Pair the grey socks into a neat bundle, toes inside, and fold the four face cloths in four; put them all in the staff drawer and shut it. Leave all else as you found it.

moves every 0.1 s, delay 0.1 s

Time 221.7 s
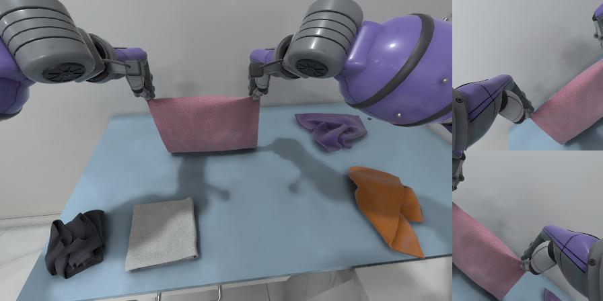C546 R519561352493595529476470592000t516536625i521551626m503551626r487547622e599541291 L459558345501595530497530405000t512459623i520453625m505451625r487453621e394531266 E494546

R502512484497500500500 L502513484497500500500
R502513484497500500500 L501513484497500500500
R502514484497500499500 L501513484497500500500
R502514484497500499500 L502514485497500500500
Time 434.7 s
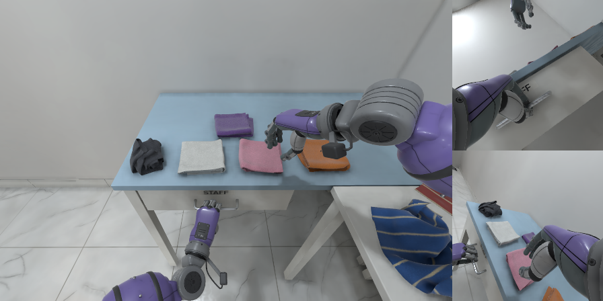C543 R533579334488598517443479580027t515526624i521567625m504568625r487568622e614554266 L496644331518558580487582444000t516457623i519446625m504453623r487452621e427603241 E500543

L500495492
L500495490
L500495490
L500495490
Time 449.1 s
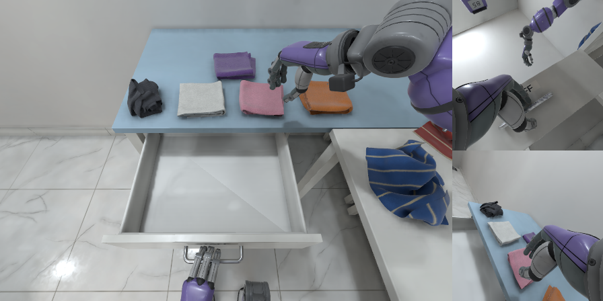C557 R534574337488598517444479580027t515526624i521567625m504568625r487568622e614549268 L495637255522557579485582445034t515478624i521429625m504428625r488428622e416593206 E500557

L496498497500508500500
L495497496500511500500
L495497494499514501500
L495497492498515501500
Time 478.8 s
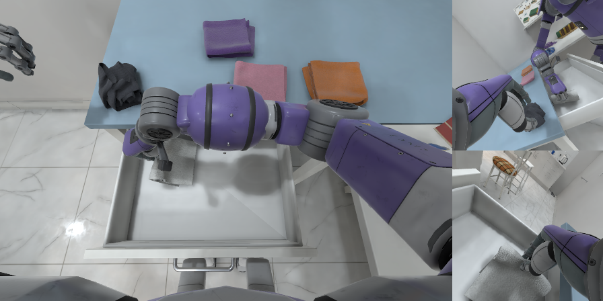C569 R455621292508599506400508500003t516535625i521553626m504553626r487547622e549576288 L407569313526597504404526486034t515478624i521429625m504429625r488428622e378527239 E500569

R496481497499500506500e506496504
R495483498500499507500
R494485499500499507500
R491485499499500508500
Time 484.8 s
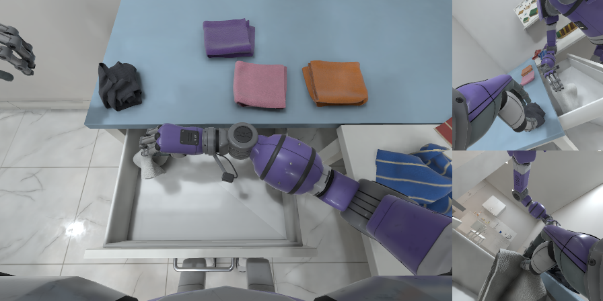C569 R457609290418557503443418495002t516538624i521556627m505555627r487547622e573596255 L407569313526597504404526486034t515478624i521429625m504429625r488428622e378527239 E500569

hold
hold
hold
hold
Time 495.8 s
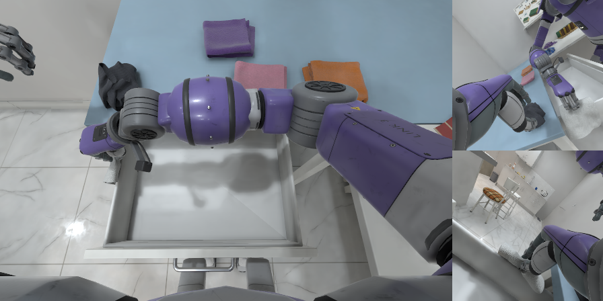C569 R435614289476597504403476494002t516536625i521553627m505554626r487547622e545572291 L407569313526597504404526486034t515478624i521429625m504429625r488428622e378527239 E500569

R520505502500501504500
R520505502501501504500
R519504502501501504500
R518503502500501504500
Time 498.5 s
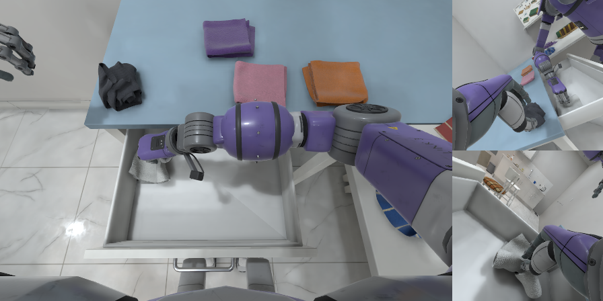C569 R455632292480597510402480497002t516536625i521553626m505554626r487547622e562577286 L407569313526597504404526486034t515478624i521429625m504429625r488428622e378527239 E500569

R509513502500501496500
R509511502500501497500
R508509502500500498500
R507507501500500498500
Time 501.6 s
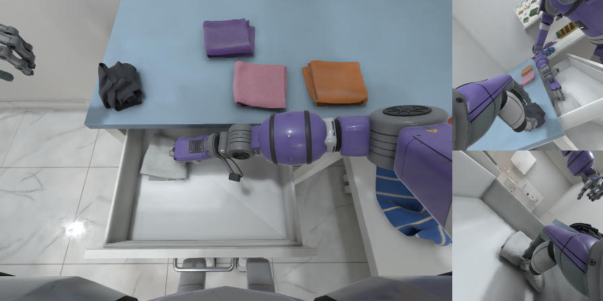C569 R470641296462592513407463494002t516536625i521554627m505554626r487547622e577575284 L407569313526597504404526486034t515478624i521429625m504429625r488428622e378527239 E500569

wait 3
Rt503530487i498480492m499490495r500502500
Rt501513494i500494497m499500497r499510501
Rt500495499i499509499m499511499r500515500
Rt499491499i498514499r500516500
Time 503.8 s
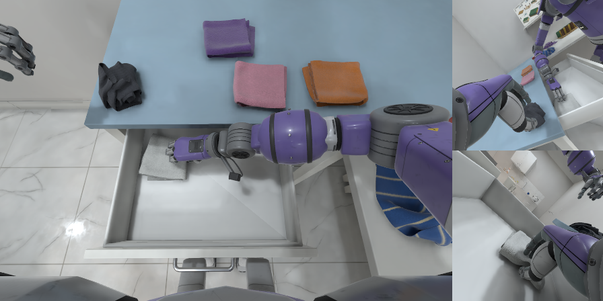C569 R471640296465593512406466495027t515526624i521567625m504568625r487568622e577574284 L407569313526597504404526486034t515478624i521429625m504429625r488428622e378527239 E500569

R501486499498501494500
R501485497497500493500
R500485497498500492500
R500485497498501492500
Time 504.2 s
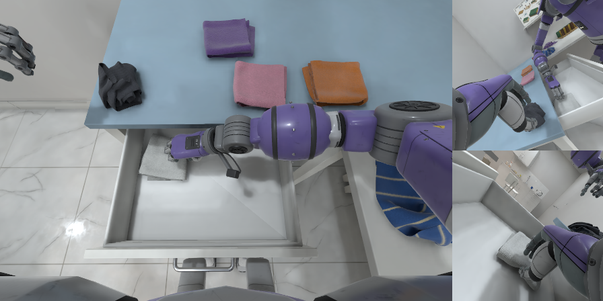C569 R471634295475596509403475496027t515526624i521567625m504568625r487568622e577572286 L407569313526597504404526486034t515478624i521429625m504429625r488428622e378527239 E500569

R499485496498501493500
R499485496498500493500
R499486496498500493500
R499488496498501494500
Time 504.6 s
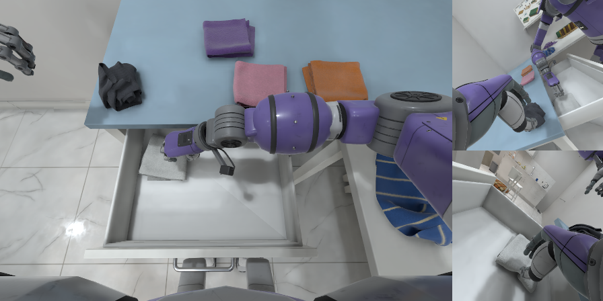C569 R472628293486599506401486498027t515526624i521567625m504568625r487568622e575569289 L407569313526597504404526486034t515478624i521429625m504429625r488428622e378527239 E500569

R499491497499500496500
R500494498499500497500
hold
hold
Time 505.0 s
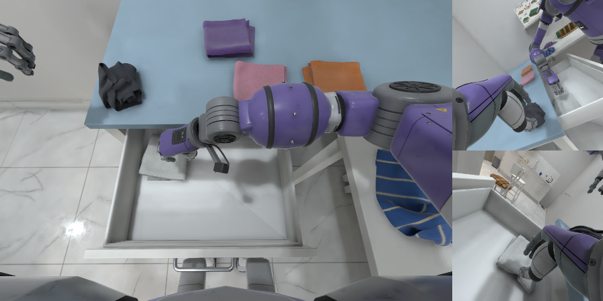C569 R472625292492600505400492499027t515526624i521567625m504568625r487568622e573568291 L407569313526597504404526486034t515478624i521429625m504429625r488428622e378527239 E500569

hold
R497500500r500499500
R493500500500501500500t501505499i500497499m500499499
R490501500499501499500t501500500i500499500m501500500
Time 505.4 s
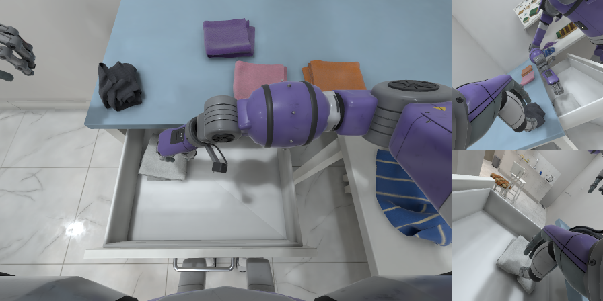C569 R470625292492600504400492499025t515527624i521567625m504567625r487567622e572568291 L407569313526597504404526486034t515478624i521429625m504429625r488428622e378527239 E500569

R487502500499502499500t500505499i500497499m500499500
R485503500499502499500t501509498i500495499m500497500
R484504500499502499500t501511497i500494498m500496499
R484505500499502499500t499496501i500503501m500500501
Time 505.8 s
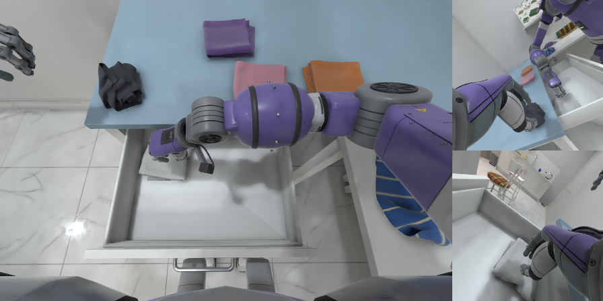C569 R464626292494600503400494502012t516536622i521561624m504565625r487567622e565570291 L407569313526597504404526486034t515478624i521429625m504429625r488428622e378527239 E500569

R485506500499502499500m500502501
R486507500499502499500
R487508501499502499500
R488510501500502499500
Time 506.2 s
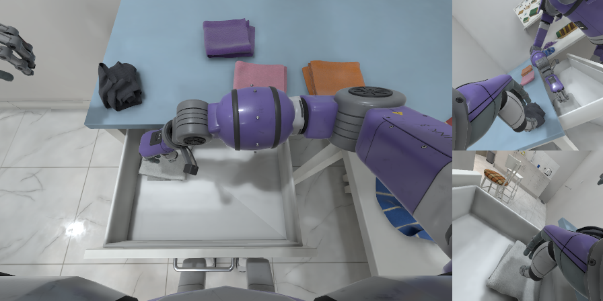C569 R458629292495600501400495505024t515528624i521566625m504566626r487567622e558572291 L407569313526597504404526486034t515478624i521429625m504429625r488428622e378527239 E500569

R489513501500502500500
R491513500
R493512500500501500500
R495510501499501499500
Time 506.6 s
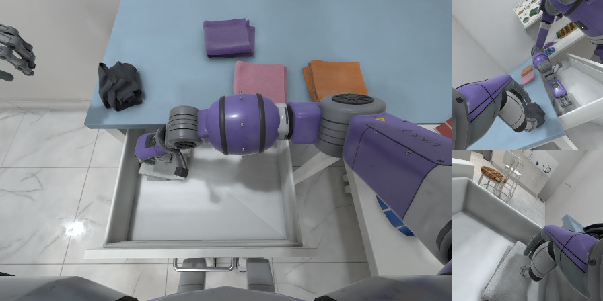C569 R454634292496600501400496507024t515528624i521567625m504567626r487567622e554575289 L407569313526597504404526486034t515478624i521429625m504429625r488428622e378527239 E500569

R496507501
hold
hold
hold
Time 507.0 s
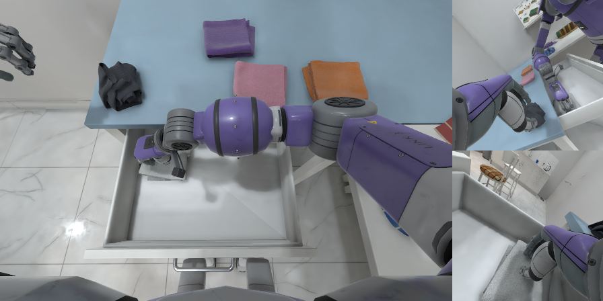C569 R453636292497600500400497508024t515528624i521567625m504567626r487567622e552576289 L407569313526597504404526486034t515478624i521429625m504429625r488428622e378527239 E500569

R500501500
R500504500
R500506500
R501506500
R501505500
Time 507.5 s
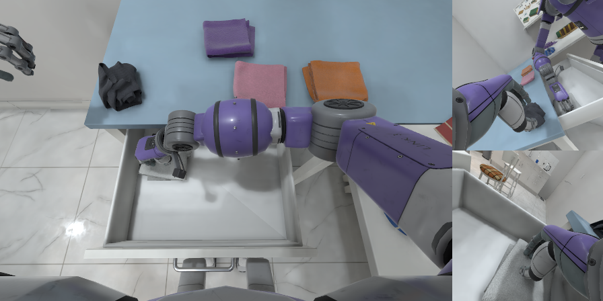C569 R453638292497600500400497508024t515528624i521567625m504567626r487567622e552576288 L407569313526597504404526486034t515478624i521429625m504429625r488428622e378527239 E500569

R500505500
R500506500
R500506500
R500506500
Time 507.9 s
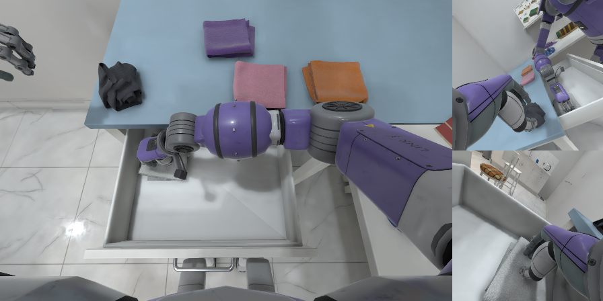C569 R453640292496600500400496508024t514528624i521566625m504566625r487567622e552577287 L407569313526597504404526486034t515478624i521429625m504429625r488428622e378527239 E500569

R500499500t501500501
Rr501500500
Rt501499501
hold
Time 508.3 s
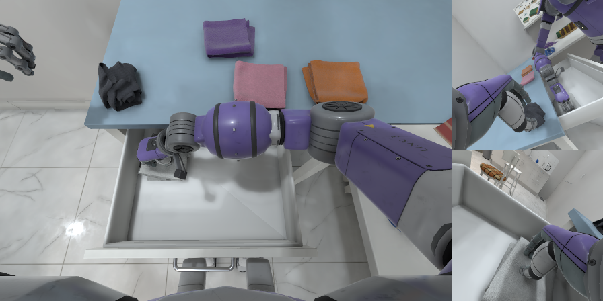C569 R453640292496600500400496508024t515527625i521566625m504566625r488567622e552577287 L407569313526597504404526486034t515478624i521429625m504429625r488428622e378527239 E500569

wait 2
Rt500504500i500497500m500497500r499496500
R500501499t500506500i500496500m500495500r499494500
R500502499t500507500i500495500m500495500
R500502500t500507499i500495500m500495500r500494500
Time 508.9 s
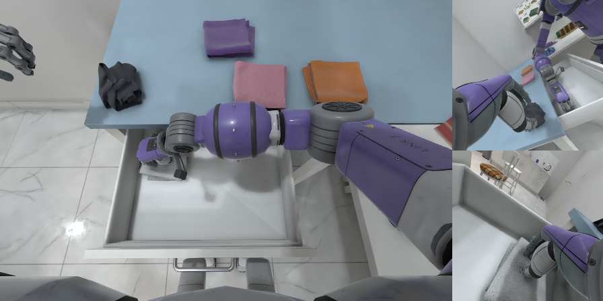C569 R453640292496600500400496508016t515532625i521563625m504563625r487562622e552577287 L407569313526597504404526486034t515478624i521429625m504429625r488428622e378527239 E500569

Rt500507499i500495500m500495500r500494500
Rt500506500i500495500m500494500r500494500
R500502500t500505500i500494500m500494500r500493499
Rt500506500i500494500m500494500r501493499
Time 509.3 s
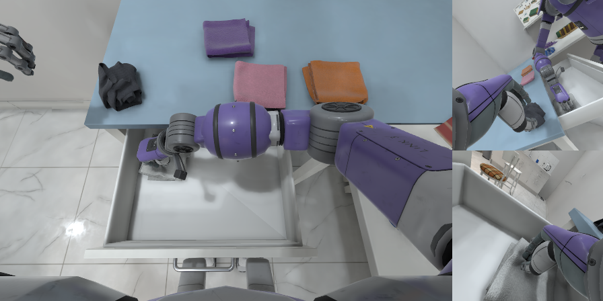C569 R453640292496600500400496508006t515537625i521558626m504557626r487556622e552577287 L407569313526597504404526486034t515478624i521429625m504429625r488428622e378527239 E500569

R501502500t500508499i500493499m500493499r501493499
Rt500509499i500493499m500493499r500494500
Rt500504499i500493499m500492499r500495500
Ri500492498m500497498
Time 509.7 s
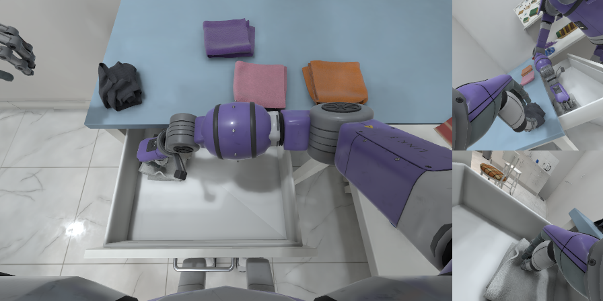C569 R453640292496600500400496508002t515537626i521554627m504553627r487549622e552577287 L407569313526597504404526486034t515478624i521429625m504429625r488428622e378527240 E500569

R501503501t501515496i499492497m501494497
Rt503528490i498487494m501492495
R501502500t504539483i498480491m501488494
Rt505539481i498478490
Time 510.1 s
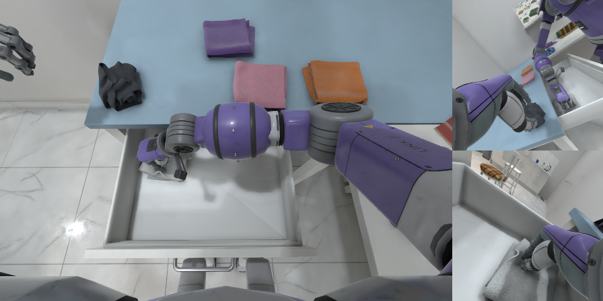C569 R453640292496600500400496508000t514538626i520554626m504553626r487548622e552577287 L407569313526597504404526486034t515478624i521429625m504429625r488428622e378527240 E500569

Rt505539481
hold
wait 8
R501501500
R501499500
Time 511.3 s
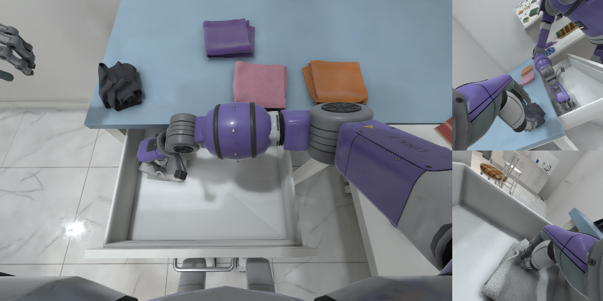C569 R453640292496600500400496508000t516539626i523554627m503552626r487547622e552577287 L407569313526597504404526486034t515478624i521429625m504429625r488428622e378527239 E500569

R501497500
R501495500
R501493500
R501492500
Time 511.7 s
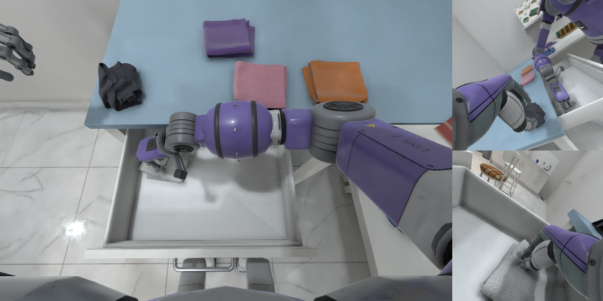C569 R454638292497600500400497508000t516539626i523554627m503552626r487547622e552577288 L407569313526597504404526486034t515478624i521429625m504429625r488428622e378527239 E500569

R500492500
R500493500
R500494500
R500496501500501500500
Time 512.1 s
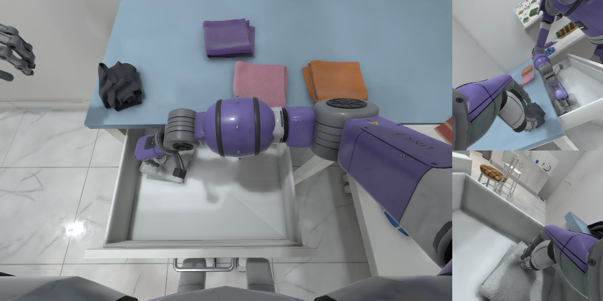C569 R454635292497600500400497508000t516539626i523554627m503552626r488547622e553576288 L407569313526597504404526486034t515478624i521429625m504429625r488428622e378527239 E500569

hold
hold
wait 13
R500504499
R500507498500499500500
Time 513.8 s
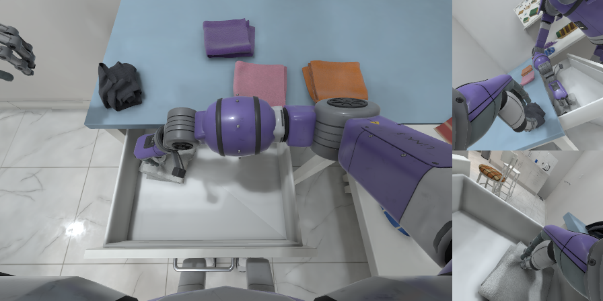C569 R454635292497600500400497509000t516539626i523554627m503552626r488547622e553576288 L407569313526597504404526486034t515478624i521429625m504429625r488428622e378527239 E500569

R499509498
R499508498
R499506499
hold
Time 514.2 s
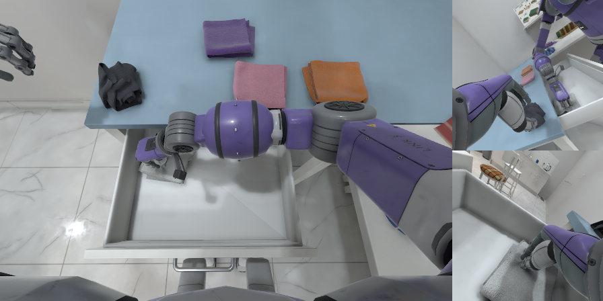C569 R454638291497600500400497508000t516539626i523554627m503552626r488547622e552577287 L407569313526597504404526486034t515478624i521429625m504429625r488428622e378527239 E500569

R500500500
hold
Rt503537482
Rt502525489i497488495m501497497r499507501
Rt500501497i498506499m501511500r499516501
Rt499484499i499516500m501519500r499524500
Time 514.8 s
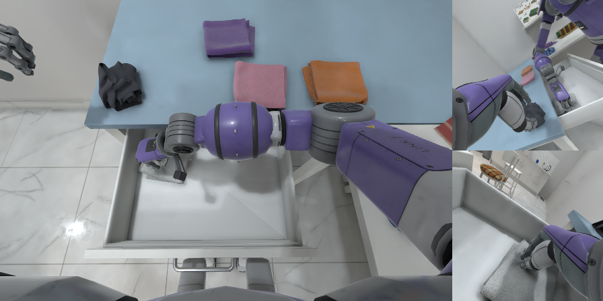C569 R453639291497600500400497508000t516539626i522555627m503552626r487550622e552577287 L407569313526597504404526486034t515478624i521429625m504429625r488428622e378527239 E500569

Rt500479499i499519499m501517500r500516499
Rt500479500i499516499m500514500r501508499
Rt500491500i499506499m500506500r501506500
Rt500498500
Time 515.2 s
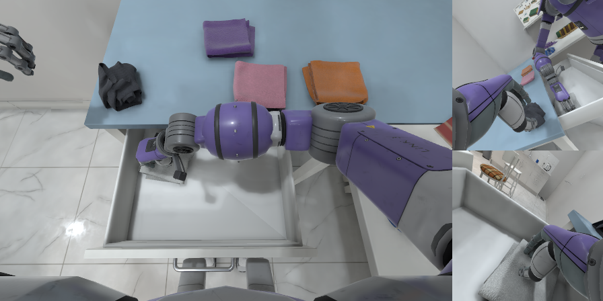C569 R453639291497600500400497508038t515520624i521574625m504572626r487569622e552577287 L407569313526597504404526486034t515478624i521429625m504429625r488428622e378527239 E500569

Rt500501500
hold
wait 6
R500501500
R501503500
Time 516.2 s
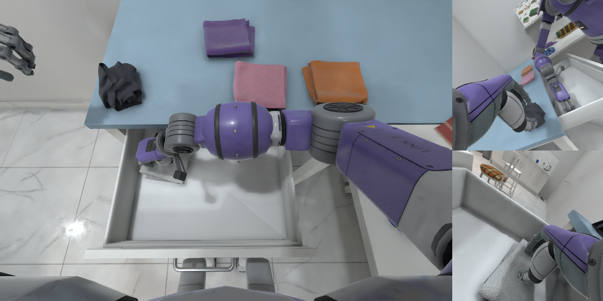C569 R453639291497600500400497508039t515520624i521573625m504574626r487574622e552577287 L407569313526597504404526486034t515478624i521429625m504429625r488428622e378527239 E500569

R501505500
R501505501
R501505500
R501506500
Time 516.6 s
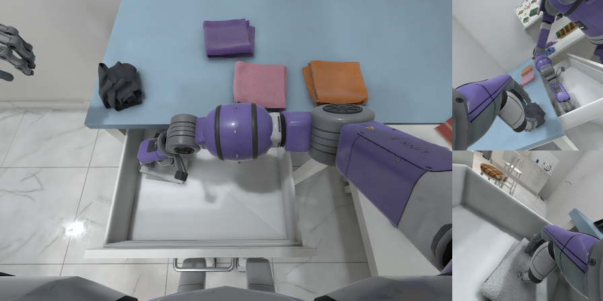C569 R454640291496600500400496508039t515520624i521574625m504574626r487574622e552578287 L407569313526597504404526486034t515478624i521429625m504429625r488428622e378527239 E500569

R500499500
Ri501500500r500500499
Rm500500499
hold
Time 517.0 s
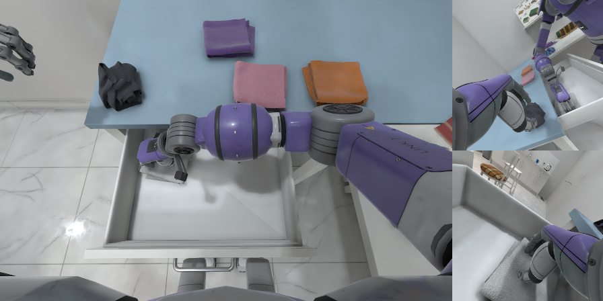C569 R454640291497600500400497508038t515520624i521573625m504574625r487574621e552578287 L407569313526597504404526486034t515478624i521429625m504429625r488428622e378527239 E500569

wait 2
Rt500505500i500496500m500496500r500496501
R501502500m500496501
Ri500496500r500496500
R500502500t500504500i500495500m500496500r500494500
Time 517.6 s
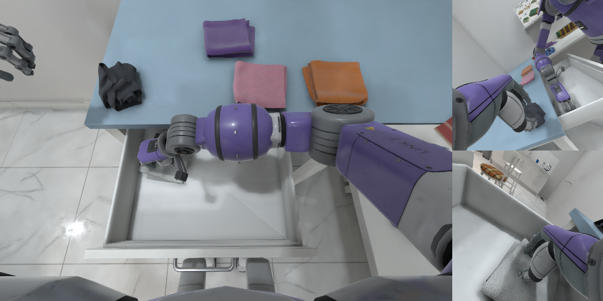C569 R454640291496600500400496508032t515524624i521570625m504571625r487571622e552578287 L407569313526597504404526486034t515478624i521429625m504429625r488428622e378527239 E500569

R500503500t500504500m500495500
Rt500505500i500495500m500495500r500495500
Rt500505500i500495500m500495500r500494500
Rt500506500i500495500m500494500r500494500
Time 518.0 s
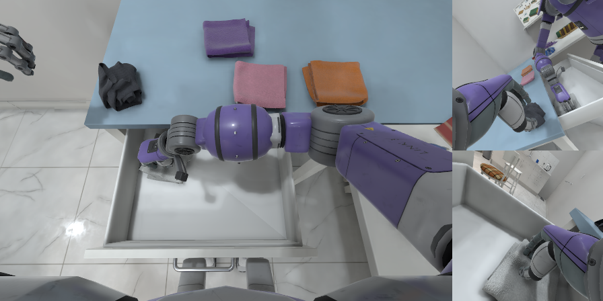C569 R454641291496600500400496508024t515526625i521565626m504566626r487565622e552578286 L407569313526597504404526486034t515478624i521429625m504429625r488428622e378527239 E500569

R500503500t500506500i500494500m500494500r500494500
Rt500507500i500494500m500494500r500494500
R501503500t500506499i500493499m500494499r500494499
Rt500503499i500493499m500493499r500493499
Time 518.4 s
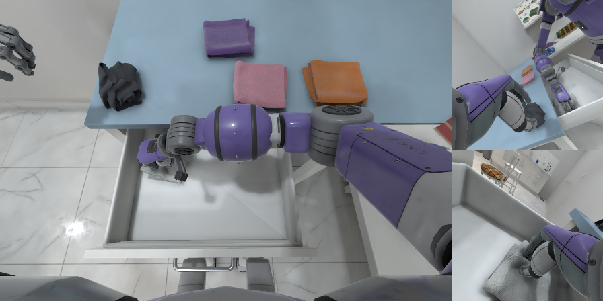C569 R453641291496600500400496508017t515528626i522560626m504560626r487558622e552578286 L407569313526597504404526486034t515478624i521429625m504429625r488428622e378527240 E500569

R501504501i499493499m500493499r500493499
Ri499493500
Ri500493499m500493499r500494500
Ri500492499m500493499r501494500
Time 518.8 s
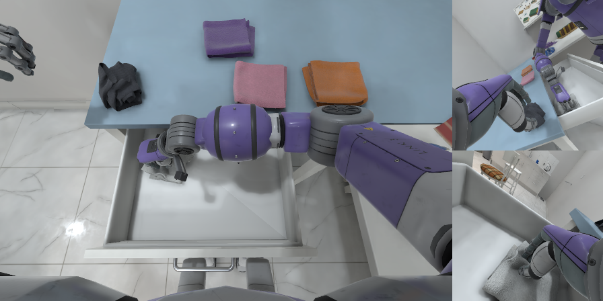C569 R453641291496600500400496508014t516526625i521555627m504555626r487553622e552578287 L407569313526597504404526486034t515478624i521429625m504429625r488428622e378527240 E500569

Ri500494499m500493499
Ri500497499m500493499r501496499
Rt500513497i499493498m500496498r500497499
Rt501527493i499487495m501493496
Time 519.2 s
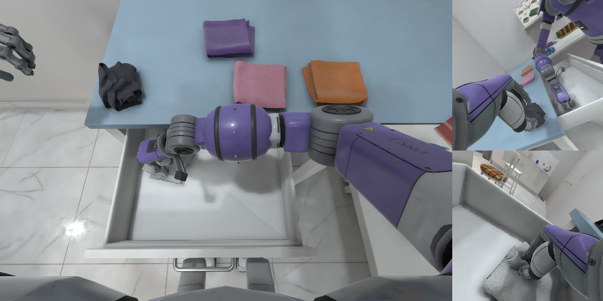C569 R453641292496600500400496508011t516525626i521551626m503551627r487549622e552578287 L407569313526597504404526486034t515478624i521429625m504429625r488428622e378527240 E500569

R502503500t503538486i498481491m501490494
R502503500t503540484i498480490m501489494
R501504500i497479490m501488494
R501504500
